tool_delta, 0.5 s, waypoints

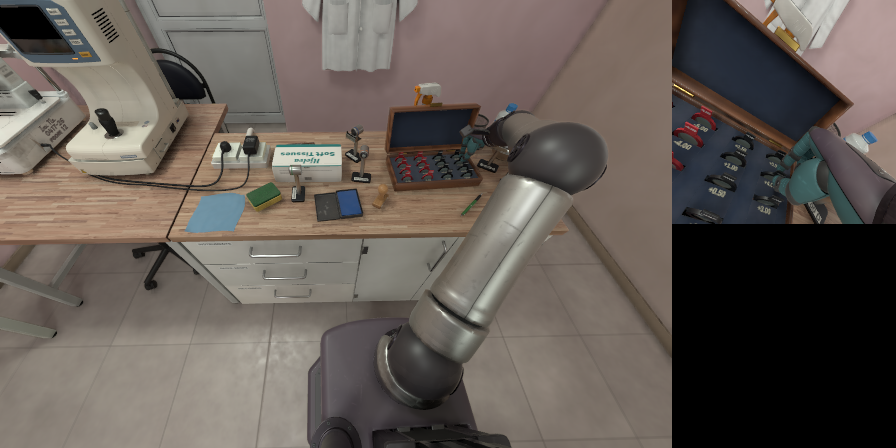R 438 546 678, 0 100 9, 4 -9 99, 0, tips 15 35 125, 16 55 127, 7 43 67, -10 41 60, -22 41 54. Base. Head -3 54. Camera 606, 0 81 58, 100 0 0

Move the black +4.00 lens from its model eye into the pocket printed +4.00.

R500500499500500500502t500500500i499505499m500500507r500499505l501498505 B500500500
